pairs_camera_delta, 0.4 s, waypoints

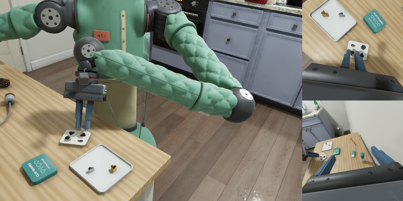R -544 -49 515, 62 74 -28, -68 33 -65, 110. L -197 70 714, -10 99 5, -99 -11 7, 15. Camera 499, 5 -84 -54

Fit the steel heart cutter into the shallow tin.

R: position x=+0 y=+0 z=+0 rotation rx=-0.1 ry=+0.0 rz=+0.0 | L: position x=-1 y=+3 z=-4 rotation rx=+0.1 ry=-0.3 rz=-0.3 grip=-1
